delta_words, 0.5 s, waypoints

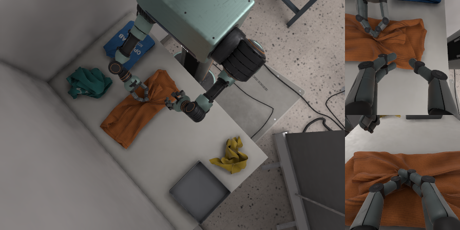R -137 1289 224, 58 56 -60, -70 -4 -71, 0, tips 0 2 141, 12 -1 143, -12 7 147. L 2 1229 219, -42 81 41, 70 0 71, 26, tips 0 22 145, 12 -21 146, -12 -21 146. Base. Camera 1322, 0 99 10, 100 0 0

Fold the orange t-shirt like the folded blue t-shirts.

R right 0 open 28t500476504i500521503m500514499 L close 1t500500500i500499501m500499501
